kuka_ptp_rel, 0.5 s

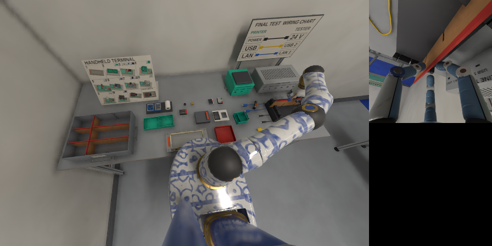R joints 76 79 64 45 -85 63 -27, 428 -641 122, 6 -44 -90, 100 -2 8, 26, tips 0 -20 147, 19 11 147, -18 10 147. Torso joints 582. Base. Head -7 63. Camera 3 143 787, 45 -6 -89, -13 -99 0

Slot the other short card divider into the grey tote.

PTP_REL {A1 -0.18, A2 0.47, A3 -0.36, A4 -0.27, A5 -0.04, A6 -0.48, A7 0.06}
GRIP(8.4)
SET_thumb({thumb_x 0.0, thumb_y 7.8, thumb_z 0.0})
SET_index({index_x -5.7, index_y -3.2, index_z 0.1})
SET_middle({middle_x 7.1, middle_y -3.2, middle_z 0.1})
SET_base({forward 0.0, left 0.3, turn_left 0.00})
